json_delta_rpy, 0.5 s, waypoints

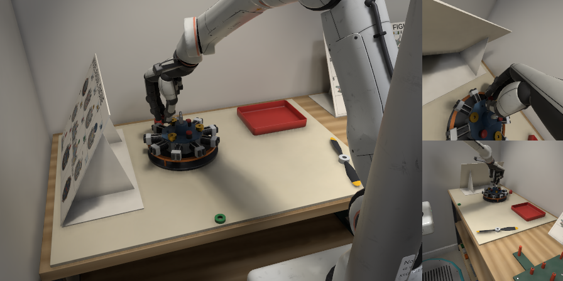R 721 226 131, 5 1 -100, 90 43 5, 7, tips 21 50 176, 34 78 178, 9 80 178, -14 60 80, -31 60 72. Base. Camera -248 370 628, 82 -24 -52, -29 -96 -2

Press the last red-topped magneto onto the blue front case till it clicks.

{"arm": {"position": {"x": -12.5, "y": -6.6, "z": -16.0}, "rotation": {"roll": -0.2, "pitch": 0.8, "yaw": 0.2}, "grip": 0.00, "thumb": {"thumb_x": 1.3, "thumb_y": 13.0, "thumb_z": -4.2}, "index": {"index_x": -1.6, "index_y": -6.4, "index_z": -3.0}, "middle": {"middle_x": -0.5, "middle_y": -4.8, "middle_z": -1.9}, "ring": {"ring_x": -0.2, "ring_y": 0.6, "ring_z": -0.4}, "little": {"little_x": 0.5, "little_y": 0.1, "little_z": -0.5}}, "base": {"forward": -0.1, "left": -0.1, "turn_left": 0.0}}
